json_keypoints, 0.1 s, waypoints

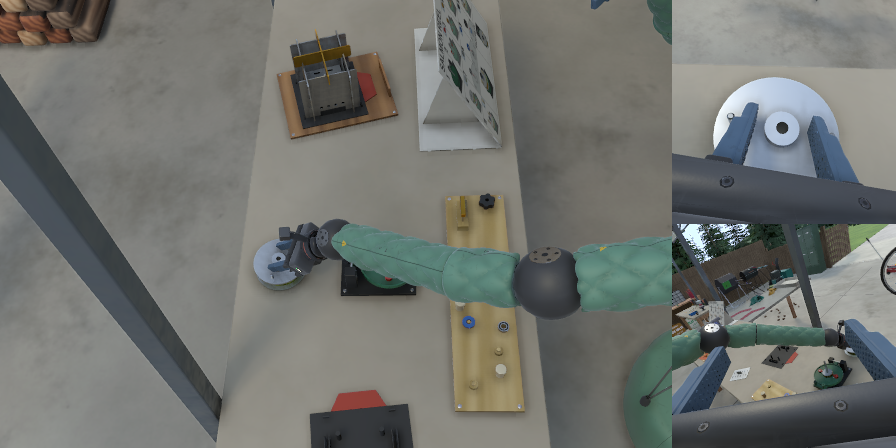R 688 -110 560, 44 89 -7, 89 -45 -12, 110. L 1175 336 53, 76 6 -65, 9 -100 0, 49. Camera 589 1027 1484, 29 -47 -83, -92 -37 -10
{"right": {"points": [634.9, -217.7, 569.0, 630.1, -81.3, 568.0, 745.5, -139.3, 552.9]}, "left": {"points": [1083.6, 328.5, 130.3, 1177.8, 302.1, 52.9, 1171.8, 370.5, 52.7]}}

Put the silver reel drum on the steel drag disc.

{"right": {"points": [635.2, -217.3, 568.8, 630.4, -80.9, 567.8, 745.8, -138.9, 552.7]}, "left": {"points": [1083.3, 328.1, 129.0, 1177.6, 301.7, 51.6, 1171.5, 370.1, 51.4]}}
